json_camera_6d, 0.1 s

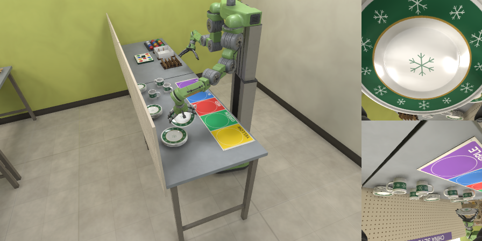R 75 -628 2351, -27 96 0, 87 24 -43, 126, tips 18 -101 127, 18 102 128, -18 102 128, -18 -102 129. L 11 -29 1598, 11 47 87, -95 31 -5, 126, tips 19 92 134, 18 -92 135, -18 -92 135, -18 92 135. Base. Camera 1919, -7 -79 -61
{"right": {"position": [0.075, -0.628, 2.351], "rotation": [0.411, 0.110, 0.905, 0.872, 0.243, -0.425], "gripper": 0.126, "thumb": [0.018, -0.101, 0.127], "index": [0.018, 0.102, 0.128], "middle": [-0.018, 0.102, 0.128], "ring": [-0.018, -0.102, 0.129]}, "left": {"position": [0.011, -0.029, 1.598], "rotation": [0.298, 0.824, -0.483, -0.948, 0.313, -0.052], "gripper": 0.126, "thumb": [0.019, 0.092, 0.134], "index": [0.018, -0.092, 0.135], "middle": [-0.018, -0.092, 0.135], "ring": [-0.018, 0.092, 0.135]}, "base": [0.000, 0.000, 0.000]}

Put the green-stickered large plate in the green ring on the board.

{"right": {"position": [0.075, -0.627, 2.351], "rotation": [0.411, 0.111, 0.905, 0.872, 0.242, -0.426], "gripper": 0.126, "thumb": [0.018, -0.101, 0.127], "index": [0.018, 0.102, 0.129], "middle": [-0.018, 0.102, 0.129], "ring": [-0.018, -0.102, 0.129]}, "left": {"position": [0.012, -0.030, 1.597], "rotation": [0.298, 0.824, -0.483, -0.949, 0.312, -0.052], "gripper": 0.126, "thumb": [0.019, 0.084, 0.139], "index": [0.018, -0.079, 0.142], "middle": [-0.018, -0.079, 0.142], "ring": [-0.018, 0.077, 0.143]}, "base": [0.000, 0.000, 0.000]}
